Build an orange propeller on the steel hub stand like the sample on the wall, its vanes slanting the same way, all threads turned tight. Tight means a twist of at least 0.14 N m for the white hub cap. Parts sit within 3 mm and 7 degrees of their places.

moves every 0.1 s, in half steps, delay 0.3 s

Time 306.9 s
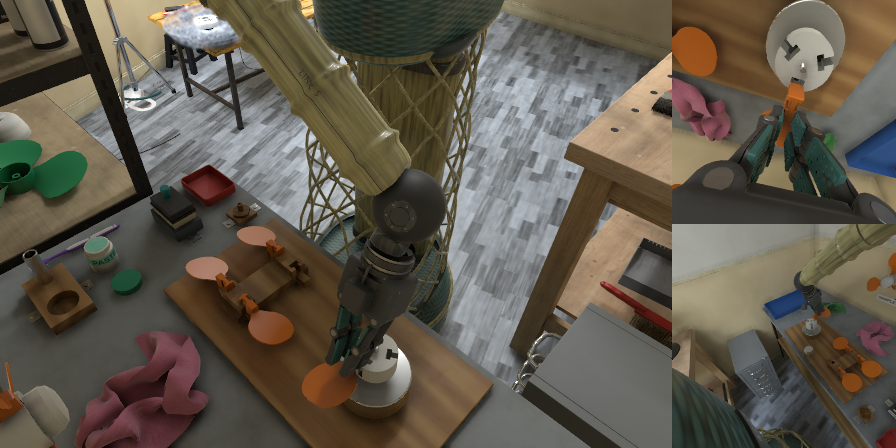C544 R503648341471591470571500429013e451528430

R502504501
R501510498
R501514498
R500512500
R500512500
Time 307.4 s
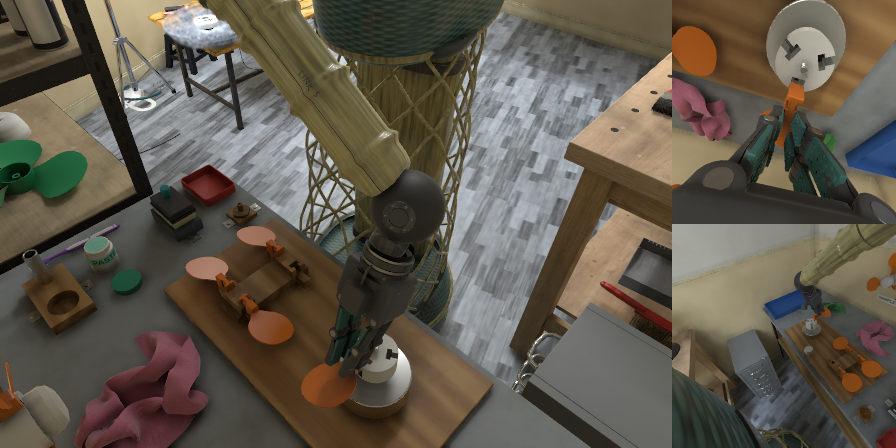C544 R503649341471591470571500429013e451529430

R500514500
R501520503e492524499
R500526500e487534500
R500526500e490536498
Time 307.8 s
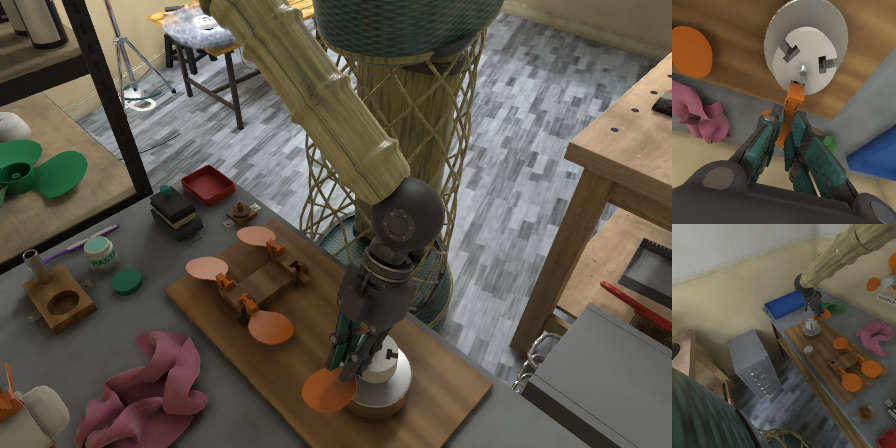C544 R503652341471591470571500429013e452531429

R500522500e487532501
R499516502
R500510500
R500504500500500500500
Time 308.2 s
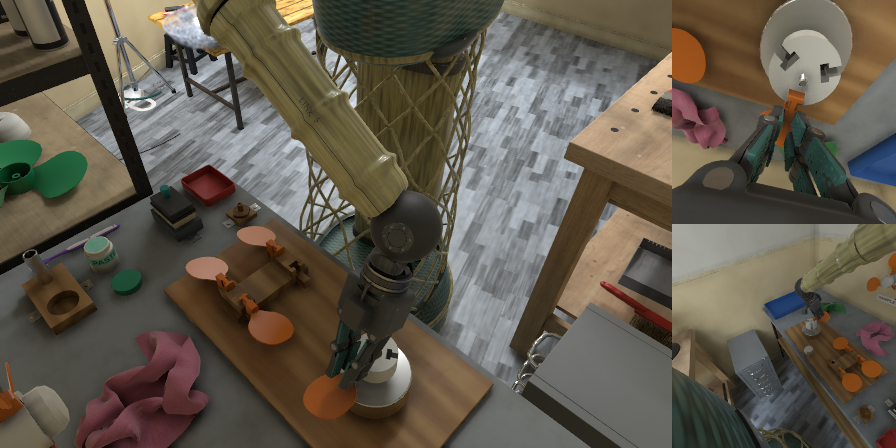C544 R503657340470591470571500429013e449539429

hold
hold
R500502500500500500510
hold
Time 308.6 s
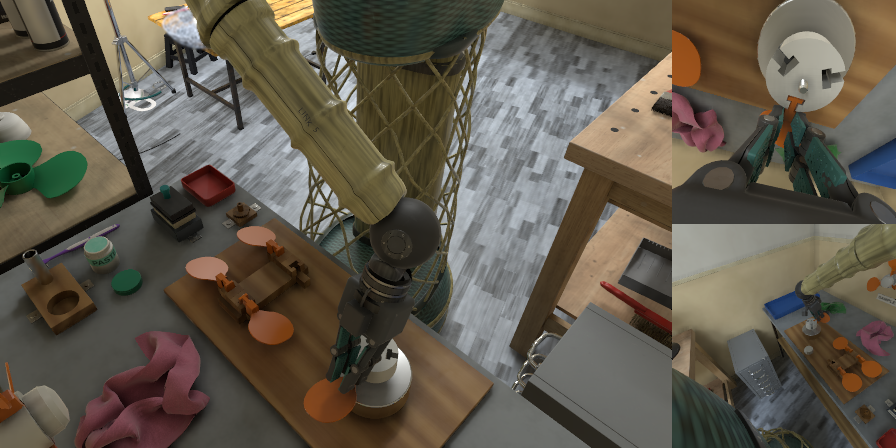C544 R503659341471591470571499429013e449540429

hold
hold
hold
hold
R500476500
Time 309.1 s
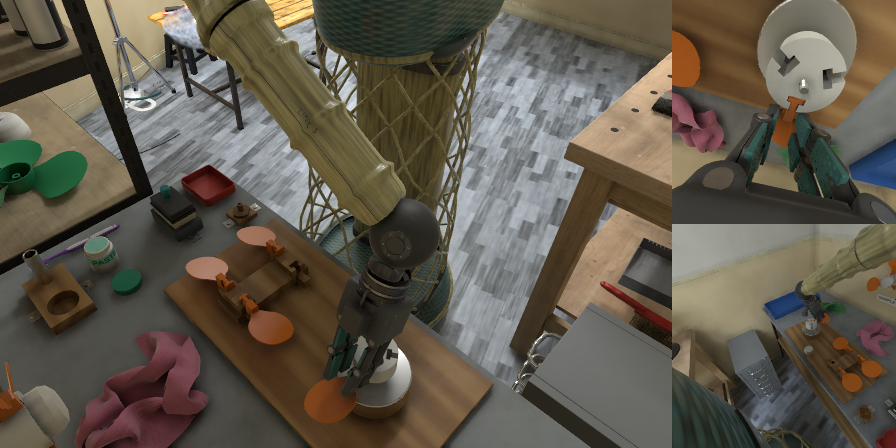C544 R503659340471591470571499429023e449540429

R497452503500502500500
R482448519500514500500e478460509
R461462541501530498500e466464511
R436482562501546498500e454468515
R417498580503560499500e444478518
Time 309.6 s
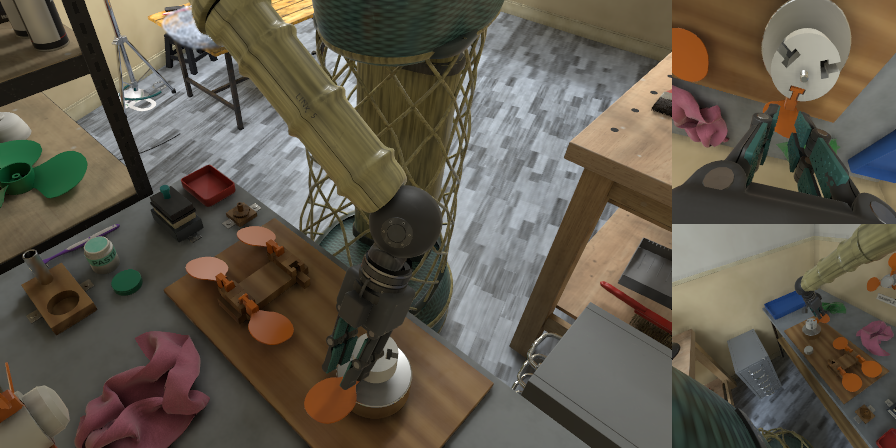C544 R501651342470591471568499426023e447534430

R409506590503568499500e439484520
R408504592503570499500e433484524
R407504593503570499500e427486528
R407506593503570499500e421488534
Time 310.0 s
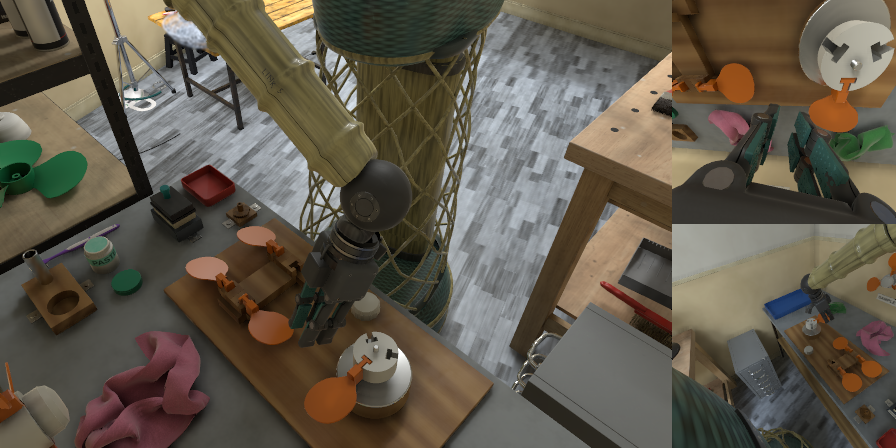C544 R485650358462591486532499405023e435528434

R407506593503572499500e417490539
R413504589503568499500e418492542
R434504567501552498500e436498534
R458504544500534500500e459500523
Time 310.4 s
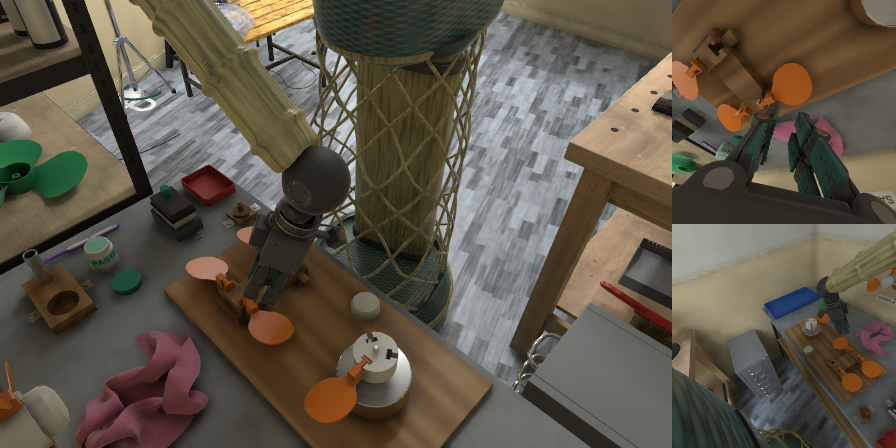C544 R465651378462592507480499402023e418525441

R471504532502524501500e470500519
R474504529503522499500e500470506
R472502530503524499500e552414492
R469502531500524500500e583398484
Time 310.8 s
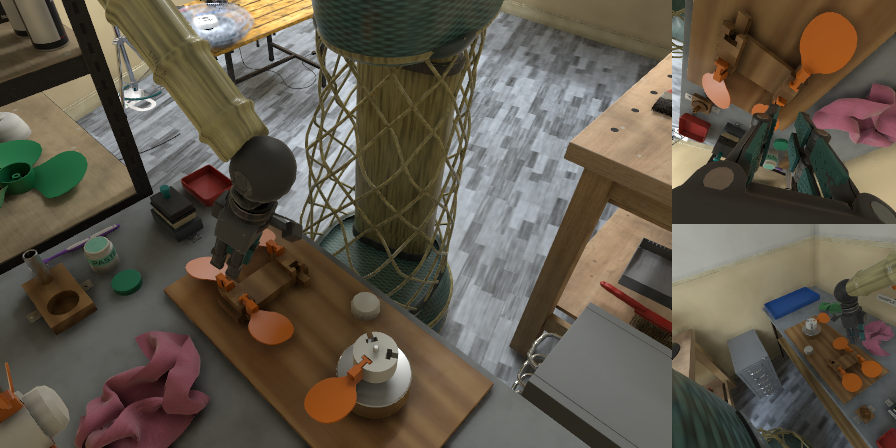C544 R454651389466593517453499412023e407524447

R464520538500528500500e593418479
R459542540500532500500e588450477
R467544524498522499500e556488481
R486536510500510500500e526510486
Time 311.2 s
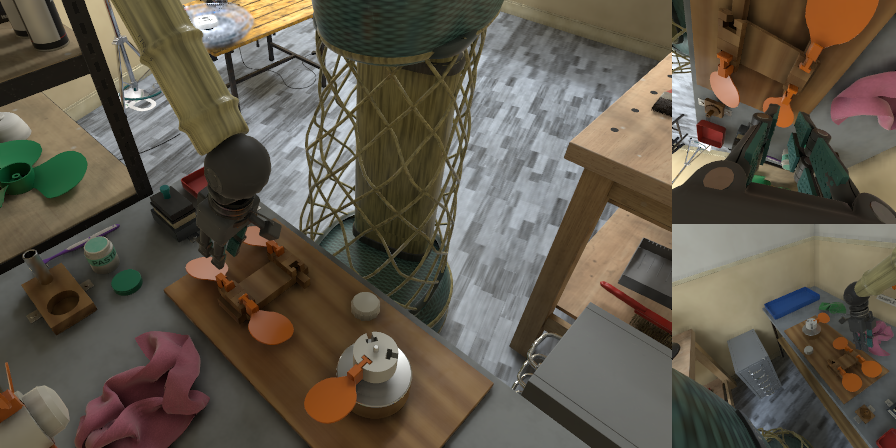C544 R447654397471593524437500423023e422506444

R497520503
R502508501
hold
hold
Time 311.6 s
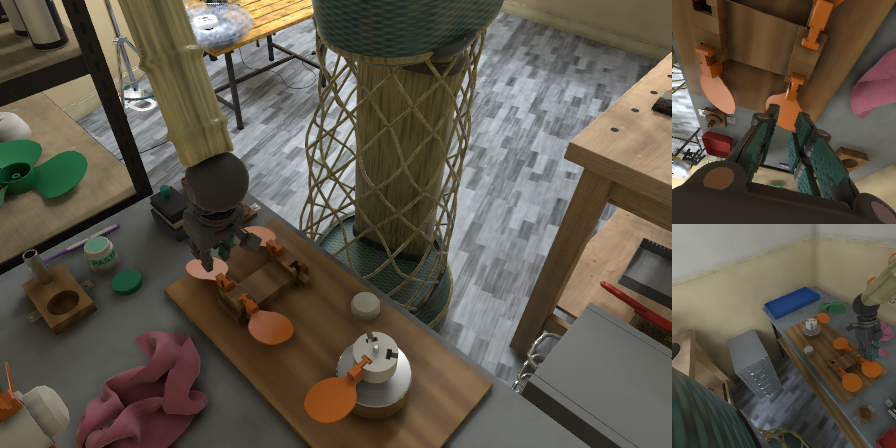C544 R442662400474593527429500430023e430506441

hold
R501518498498498499500
R503534499
R503540499499498497500
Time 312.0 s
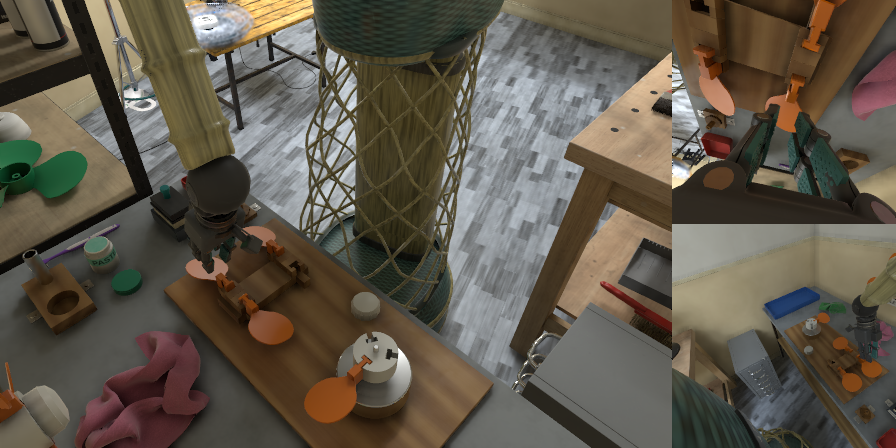C544 R443662400474593527429500430023e430506441

R499534497
R498522499
R502512501
hold
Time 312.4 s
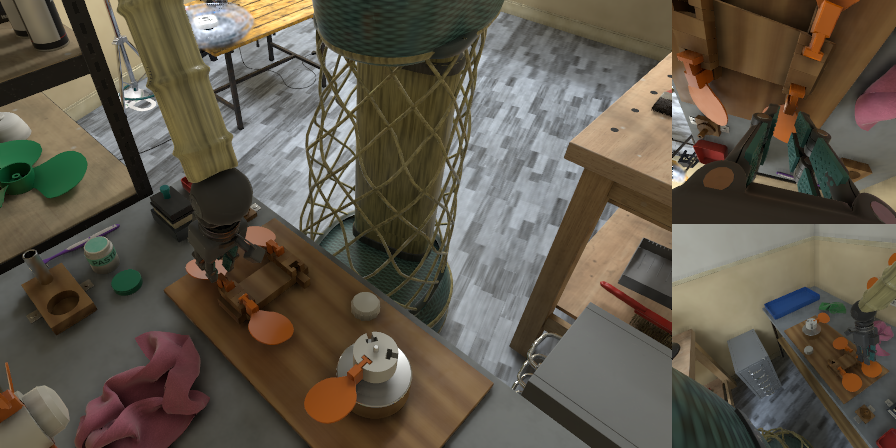C544 R443670400475593526430501429023e431512439

hold
R500500500500500500485
hold
hold
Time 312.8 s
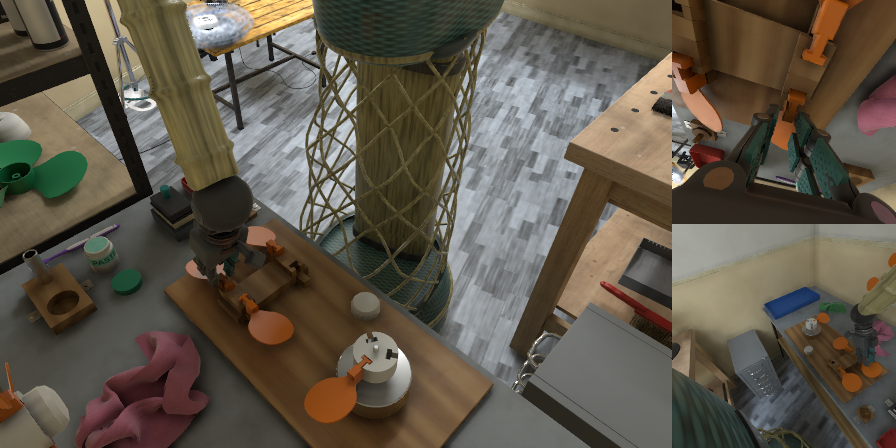C544 R443672400475593526430500429023e431513438

hold
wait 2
R500484500
R500468500
R500454500e495464513
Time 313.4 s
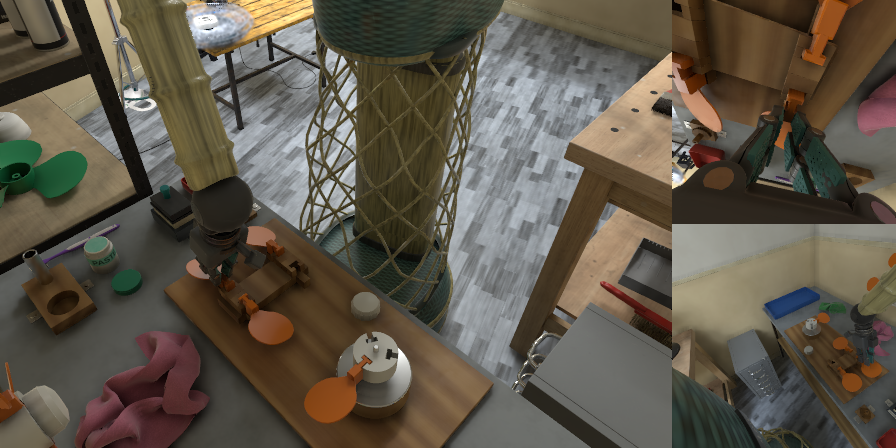C544 R443672400475593526430501429013e431514438

R502444501e491458518
R501422498500498500500e493440525
R506408496500490500500e519422524
R528416483502466501500e555426512
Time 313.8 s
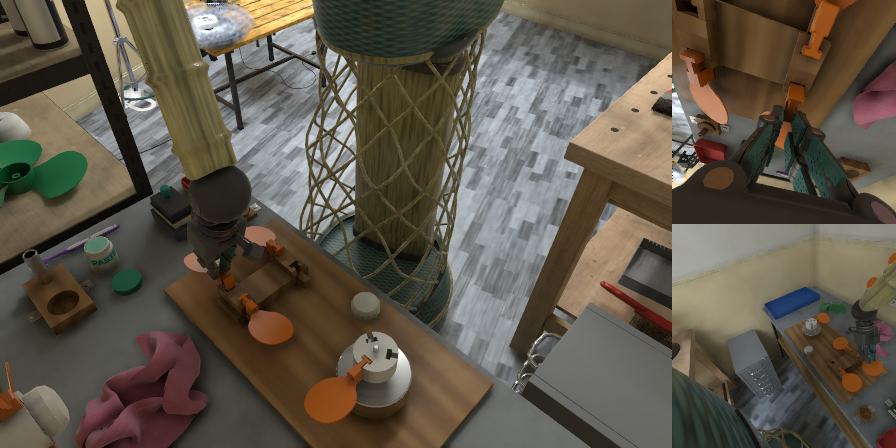C544 R443664400475593525430500429013e431506441

R551438468501440503500e567446504
R563468457501422503500e548476497
R564490454501414503500e540494491
R564500454499412502500e547496490
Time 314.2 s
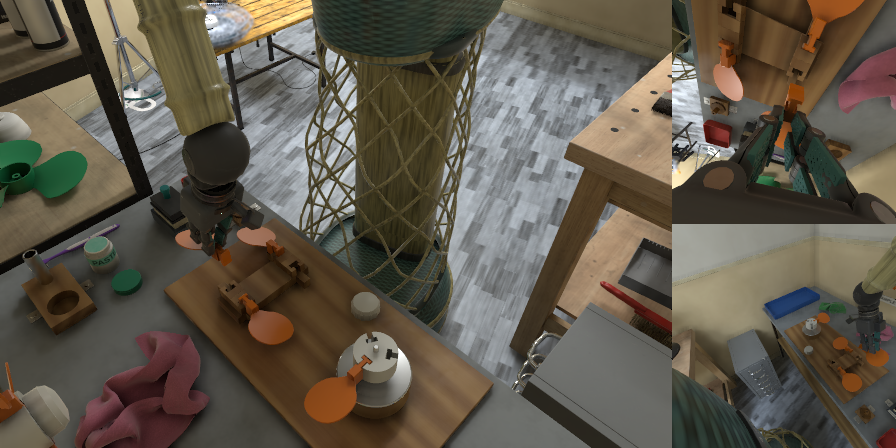C544 R447647397470593520444500417013e439491445

R569500453500412500500e533500493
R573500455500410500500e489516494
R571502454499410502500e478518496
R567502452498412499500e480518497
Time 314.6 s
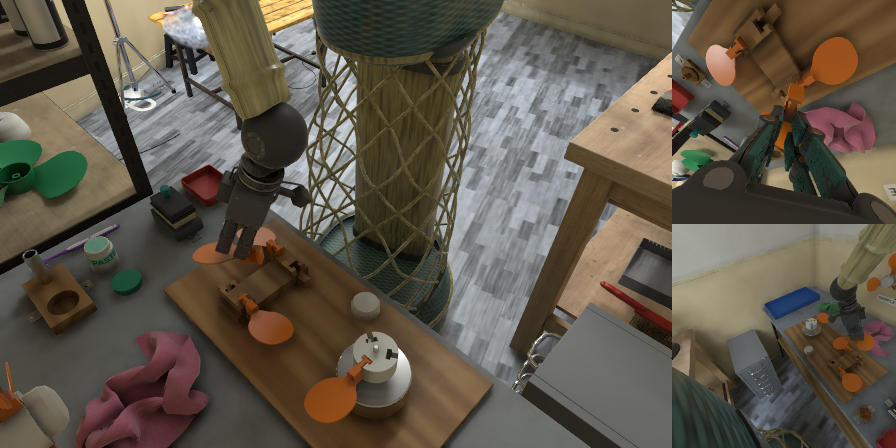C544 R461644387462593498505500400013e448490443

R569502453498412499500e467524498
R571500454498412499500e475520497
R571500454498412499500e493512497
R573500455498410499500e500510496
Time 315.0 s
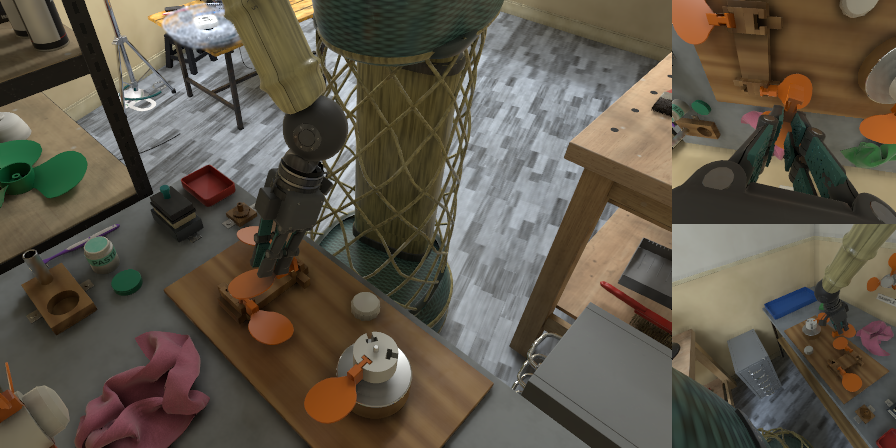C544 R477644377471592475567501426013e442495442

R569500458496412499500
R559500462497424497500
R549500467499434497500
R545500470498440499500e494520493
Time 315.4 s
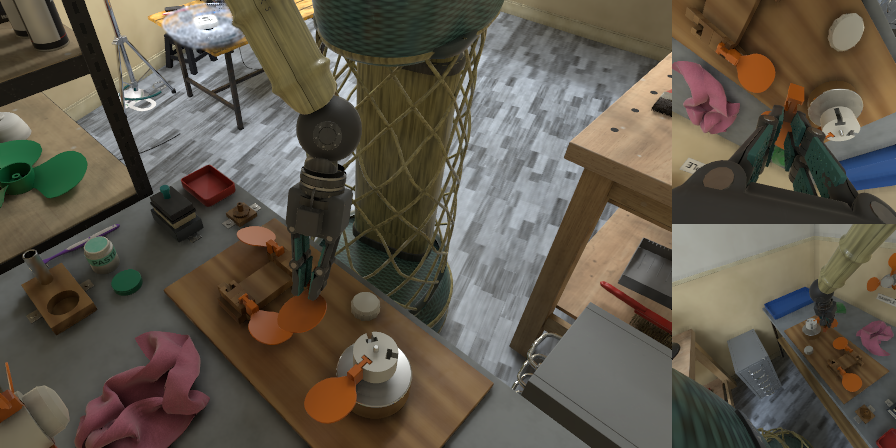C544 R493644367493592461599501484013e443497441

R543500471498446499500e466540494
R540502474501450498500e442560495
R537502475501450498500e433574496
R539502476499450497500e435584497
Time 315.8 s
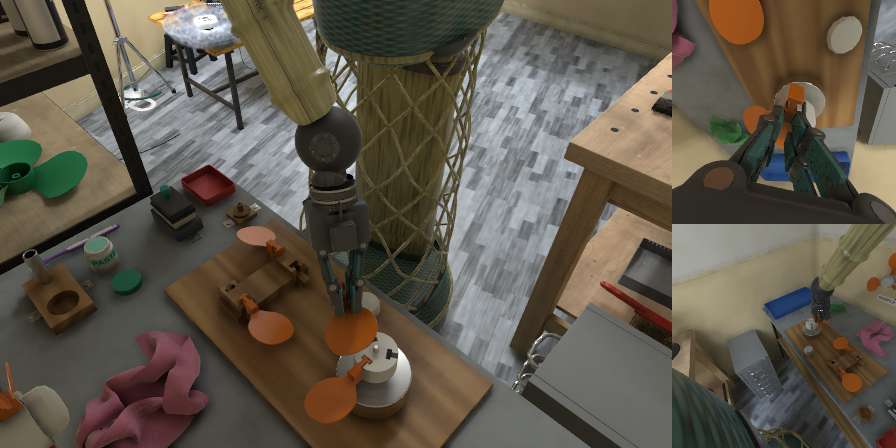C544 R504644360513591461594501533013e441502439

R541500477499448497500e441594497
R543500477498448499500e452602497
R543502476498446499500
R546504474499442497500
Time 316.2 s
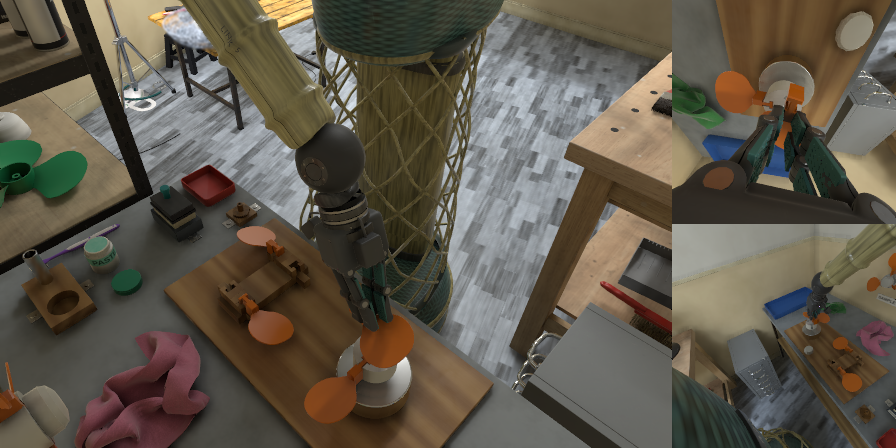C544 R513644355527591469576500565013e427520438

R547504473499440497500
R537512480498454499500
R521522489498476499500
R510518497498490499500
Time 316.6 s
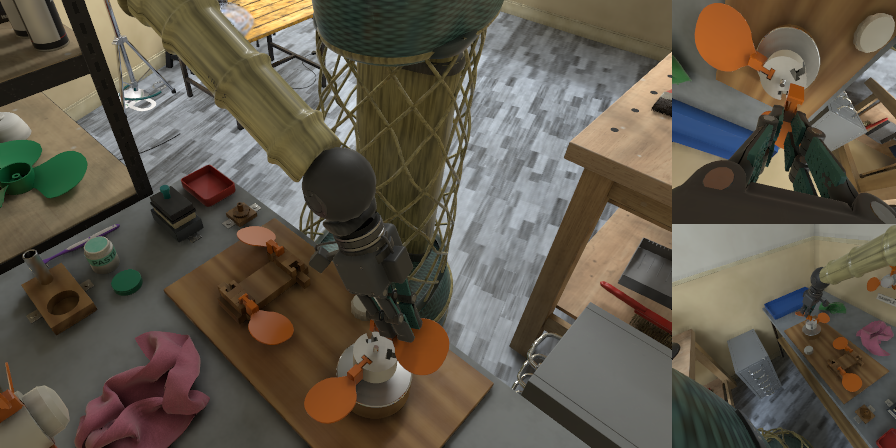C544 R522644349538591483542499591013e425543436

R502508501
R498502499
hold
hold
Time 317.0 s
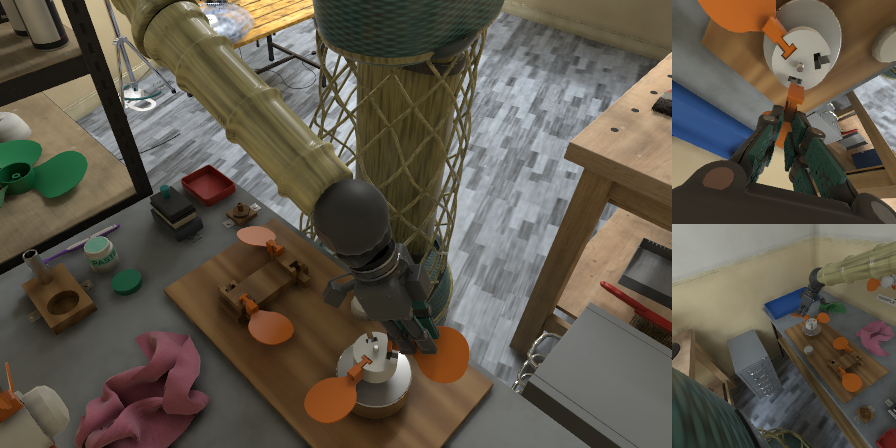C544 R527648347541591489526500597013e428549435

hold
hold
hold
R501504498497498501500e496508499
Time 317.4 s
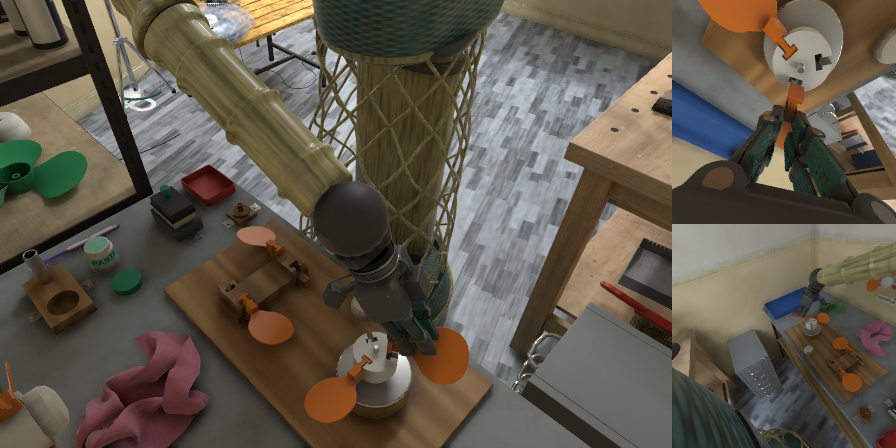C544 R526648347541591489526500597013e428549435

R501510498
R500512500
R500510500498500499500
R500512500
R500516500
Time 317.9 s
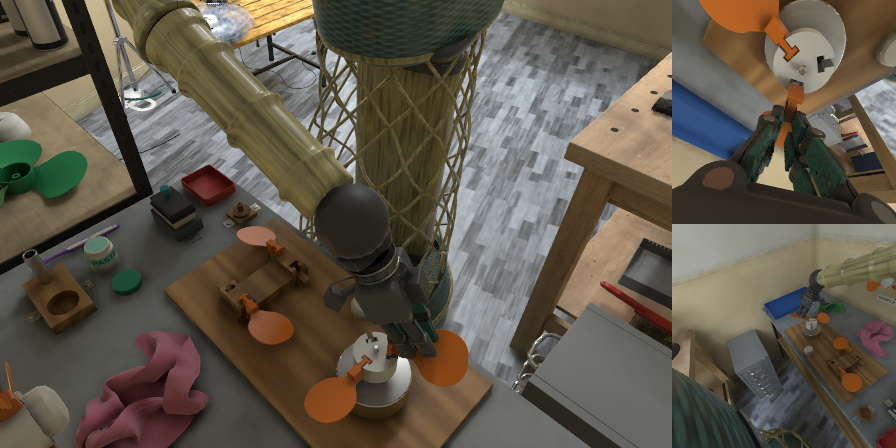C544 R526650347541591488525501597013e428551435

R500522500
R500524500
R500524500
R502522501
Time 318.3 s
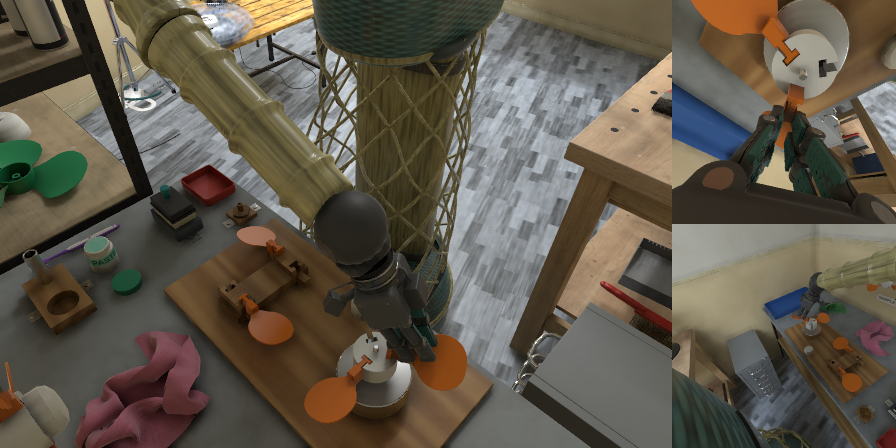C544 R526653347541590488525502597013e428553435

R502516501
R500510500
hold
hold
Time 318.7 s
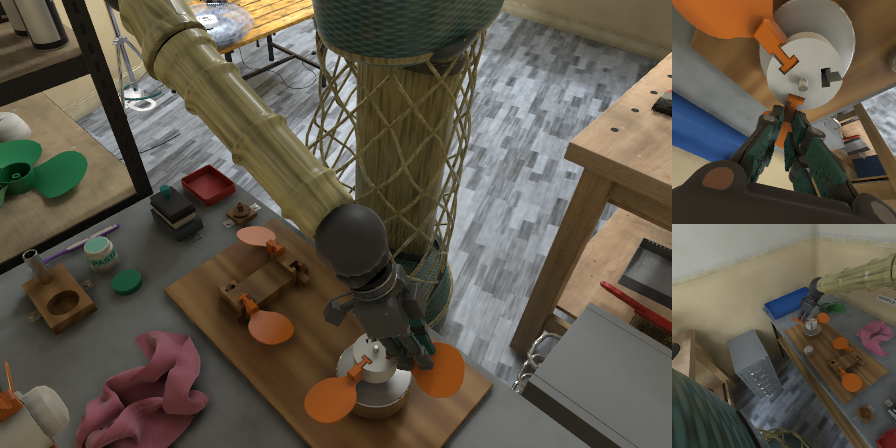C544 R526658347541590488525502597013e429556435

hold
R500500500500500500510
hold
hold
hold
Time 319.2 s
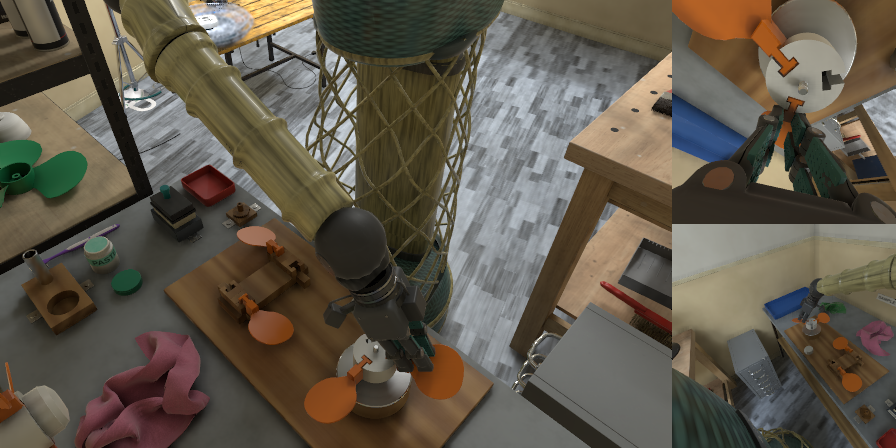C544 R526659347541590488525502597014e429556435

hold
hold
Re505490498
Re518464492
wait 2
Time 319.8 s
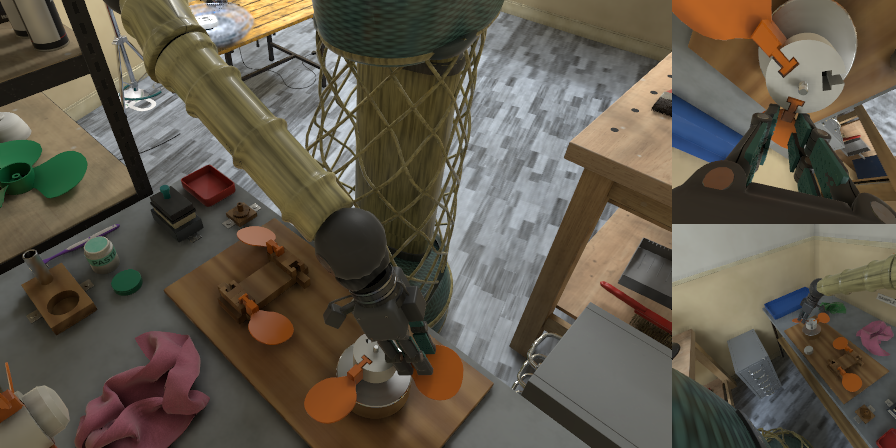C544 R526659347541590488525502597023e430556435

hold
Re558410483
R500498500e574394479
Re563422485
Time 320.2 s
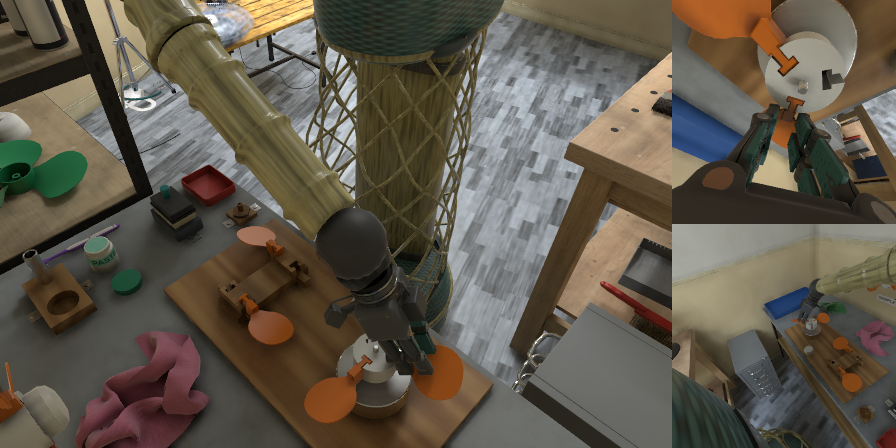C544 R527659347541590488525502597023e432552434

Re543454493
R496498500e538462495
Re527476495
hold
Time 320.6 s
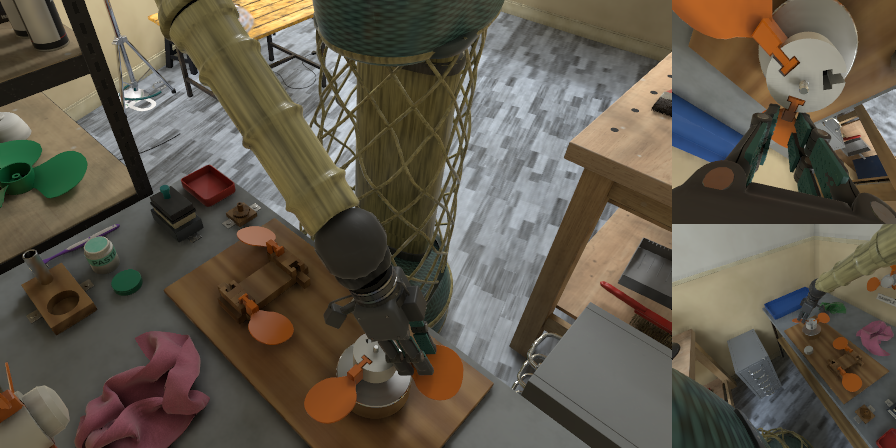C544 R527659347541590487525502597023e445535431

hold
hold
hold
R500478500
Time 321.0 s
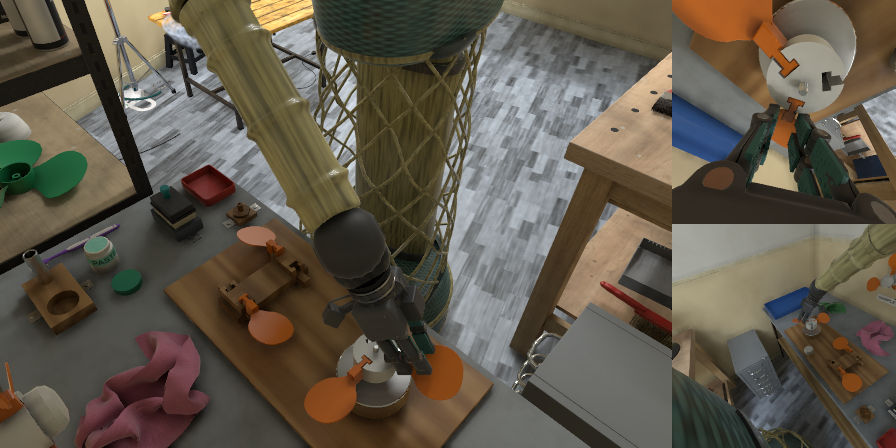C544 R527659347541590488525502597023e448532430

R499456504500498500500
R487450517500484500500
R474460535502468501500
R454478555502444501500
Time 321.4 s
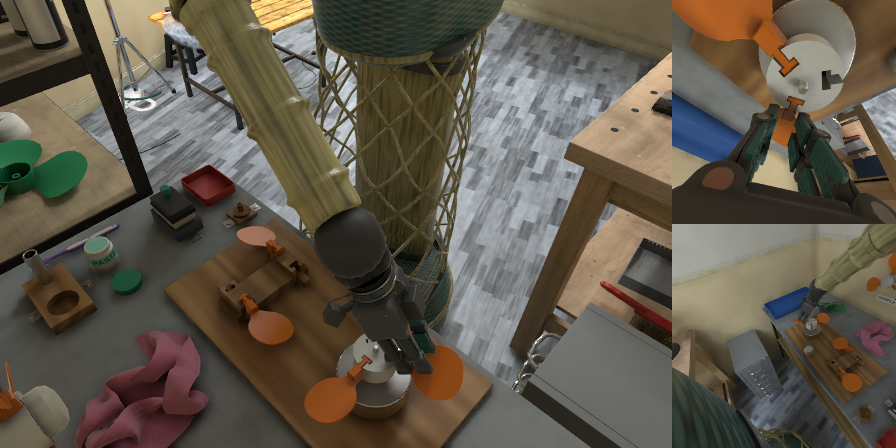C544 R526655347541590488525502597023e447528431

R440496576502424501500
R432506585502416501500
R428506589501412503500
R428506590501410503500
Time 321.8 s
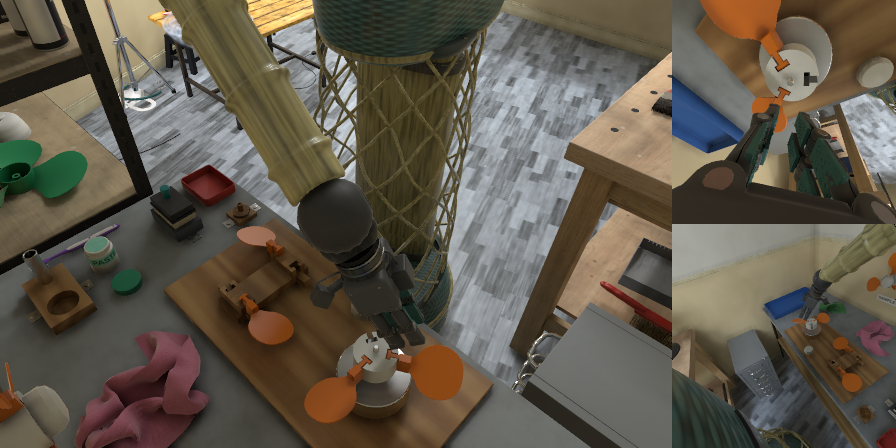C544 R519649356542591501494502600023e433528435

R428504590502410501500
R428504589502410501500
R427504588501410503500e468492516
R427504588499410502500e470484517
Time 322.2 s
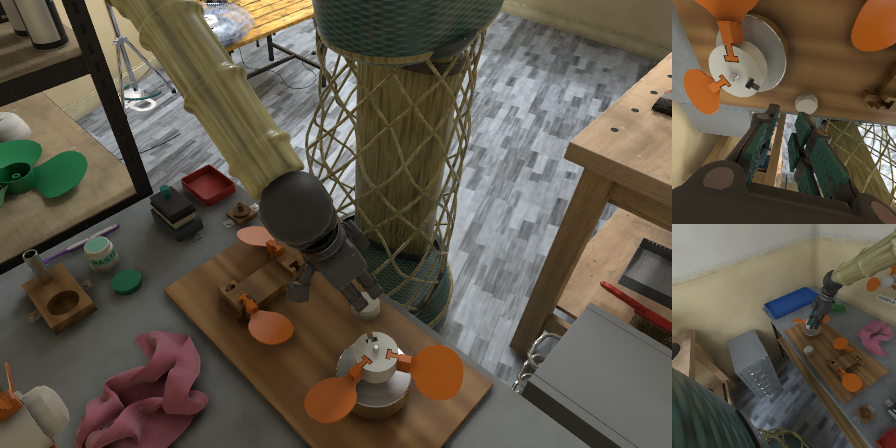C544 R503649375531592525434502575023e421530439

R427504588499410502500e471476519
R425504587501412503500e473470520
R425504587501412503500e475466521
R428506584499412502500e474458524
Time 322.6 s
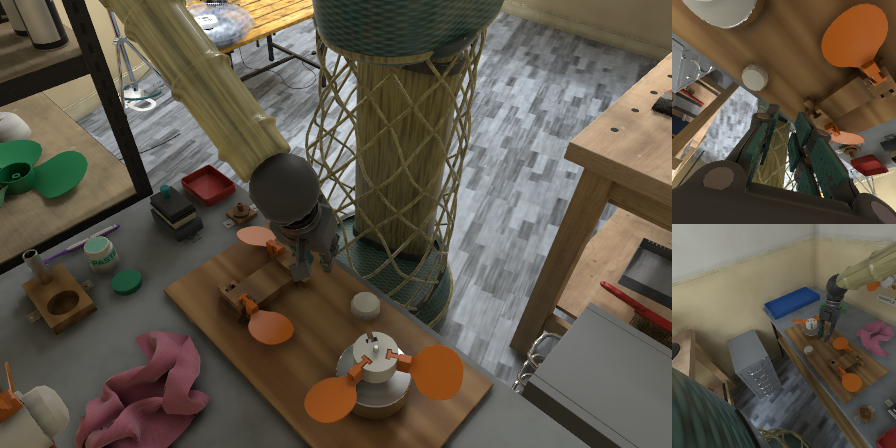C544 R487650394508592537402502518023e414526443

R431512581500414500500e476464523
R444528564500432500500e484486513
R462548545500452500500e493510502
R480550525502474501500e500524494
